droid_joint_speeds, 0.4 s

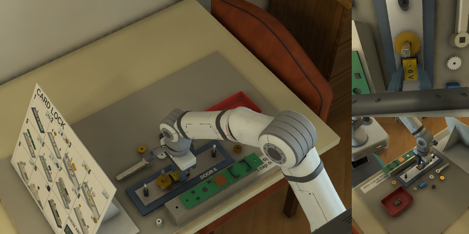R joints -24 28 101 0 51 -74, 546 215 829, -1 0 -100, 99 12 -1, 25. Torso joints 353. Camera -289 591 2261, 56 -25 -79, -45 -89 -3

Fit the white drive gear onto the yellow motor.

[0.00, -0.01, 0.00, 0.01, 0.00, 0.00, 0.60, 0.000]
